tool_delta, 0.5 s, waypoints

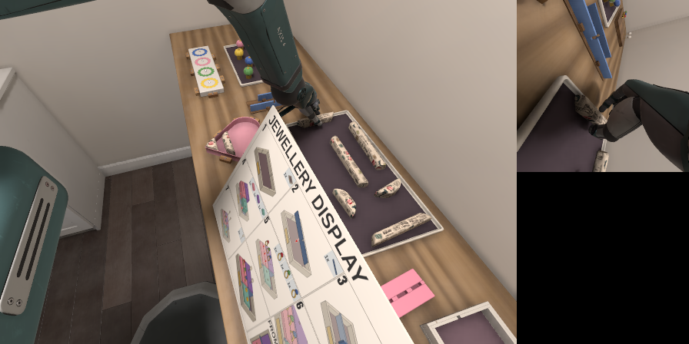R 169 505 583, 58 82 -2, 3 0 100, 18, tips 15 24 124, 15 70 126, 7 43 74. Base. Camera 1396, -2 80 60, 100 2 0

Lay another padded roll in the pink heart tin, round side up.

R502501503500500500493t500505500i500495500m500500500 B500500500
